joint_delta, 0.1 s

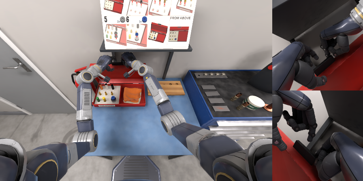R joints -13 45 -12 57 -130 23 139, 714 100 1132, 57 45 -68, 54 42 73, 0, tips 21 44 81, 17 47 124, 6 43 74, -10 40 66, -23 39 60. L joints 9 29 -2 87 47 -45 -41, 668 150 1143, 64 -30 -71, -65 30 -70, 32, tips 15 -15 124, 15 -79 126, 7 -44 74, -10 -40 66, -21 -39 59. Torso joints 718. Base. Head 0 52. Camera 110 1 1572, 61 0 -79, 0 -100 0

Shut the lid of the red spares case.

R496490506517475509520500t500500500i500499499m500500500r500500500l500500500 L500500500500500500500501t500500500i500500500m500501500r500500500l500501499 B500500500
